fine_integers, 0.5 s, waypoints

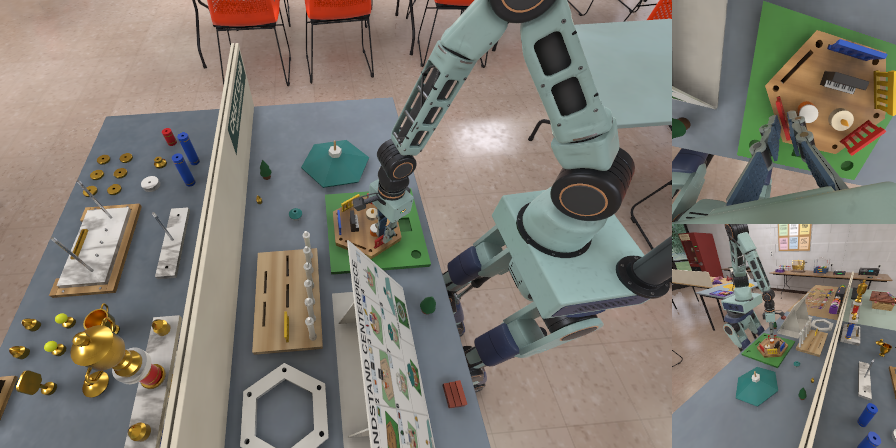R 347 -157 842, 0 0 -100, 45 -89 0, 15. Base. Camera 539 366 1659, -6 -57 -82, -99 14 -2
34736,-15685,84175,30543,7223,-49,1497,0,0,0

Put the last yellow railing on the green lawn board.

38015,-14594,92784,31194,3094,-26,2201,0,5,0
